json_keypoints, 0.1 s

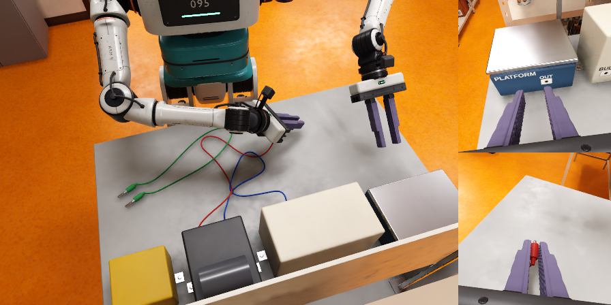R 322 255 853, -35 74 -58, 90 43 1, 13. L 472 454 927, 79 14 -60, 17 -99 0, 32. Base. Camera 945 11 1650, -56 3 -83, 10 99 -3
{"right": {"points": [363.5, 166.1, 921.9, 307.3, 248.1, 852.7, 336.9, 262.0, 852.9]}, "left": {"points": [376.9, 437.7, 998.4, 476.3, 428.8, 926.9, 467.3, 479.9, 927.0]}, "base": [0.0, 0.0, 0.000]}

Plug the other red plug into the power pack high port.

{"right": {"points": [372.4, 126.6, 928.2, 335.3, 218.4, 859.7, 354.5, 224.0, 859.7]}, "left": {"points": [377.0, 437.7, 998.8, 476.2, 428.7, 927.0, 467.3, 479.8, 927.1]}}
